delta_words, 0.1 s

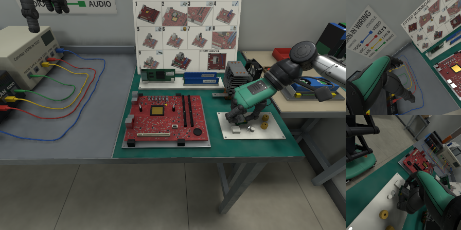R 205 383 345, -2 100 3, -98 -1 -20, 14, tips 17 27 106, 17 66 108, 6 45 63, -10 42 56, -22 41 51. L -243 105 377, 0 100 0, 2 0 -100, 96, tips 15 12 123, 21 -106 124, 4 -106 125, -12 -107 122, -28 -104 102. Base. Camera 403, 0 72 70, 100 -1 0

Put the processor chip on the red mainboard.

R left 3 up 1 near 6 ccw 17 tipright 1 close 14t500506497i501493497m500500500r500500500l500500500 L right 0 B500500500
